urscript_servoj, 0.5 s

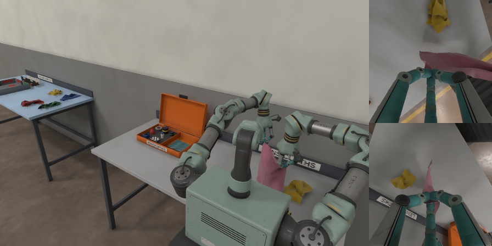R joints 122 18 -103 99 -95 92 125, 481 -19 306, 15 9 -99, -26 96 5, 0, tips 0 -8 144, 6 1 144, -7 4 144. L joints 113 12 -115 40 -87 115 -111, 632 128 305, -7 -19 -98, -14 -97 20, 0, tips 0 9 144, 7 -2 143, -6 -3 143. Torso joints 370. Base. Camera -547 -220 966, 72 54 -43, 60 -80 1
servoj([2.1242, 0.3194, -1.7890, 1.7294, -1.6652, 1.6094, 2.1750]) # right
rq_move(255) # right
set_thumb([0.000, -0.008, 0.144]) # right
set_index([0.006, 0.001, 0.144]) # right
set_middle([-0.007, 0.004, 0.144]) # right
servoj([1.9666, 0.2039, -2.0071, 0.6978, -1.5215, 2.0036, -1.9349]) # left
rq_move(255) # left
set_thumb([0.000, 0.009, 0.144]) # left
set_index([0.007, -0.002, 0.143]) # left
set_middle([-0.006, -0.003, 0.143]) # left
set_torso([0.370])
set_base([0.000, 0.000, 0.0000])

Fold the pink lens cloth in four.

servoj([2.1233, 0.3181, -1.7891, 1.7273, -1.6654, 1.6092, 2.1748]) # right
set_thumb([0.000, 0.002, 0.138]) # right
set_index([-0.009, -0.005, 0.134]) # right
set_middle([0.009, -0.005, 0.134]) # right
servoj([1.9679, 0.2088, -2.0067, 0.7041, -1.5218, 2.0019, -1.9335]) # left
set_thumb([0.000, -0.002, 0.138]) # left
set_index([-0.007, 0.004, 0.134]) # left
set_middle([0.009, 0.005, 0.133]) # left
